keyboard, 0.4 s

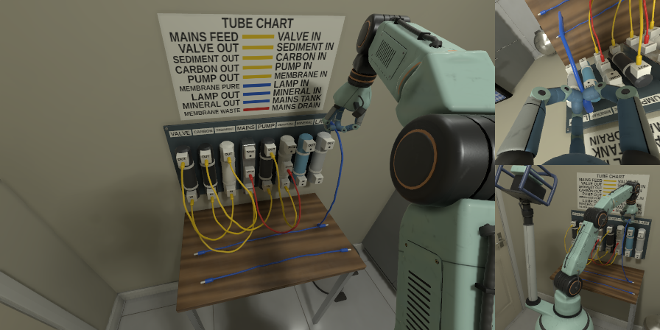R 283 255 539, -3 98 19, -73 -15 67, 1, tips 0 1 131, 10 11 132, -8 4 131. Base. Head -8 36. Camera 1547, 0 59 81, 100 0 0

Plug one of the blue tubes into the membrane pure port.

> a49 f62 w13 z32 thumb 0 2 -4 index -2 -1 -6 middle 2 -1 -6
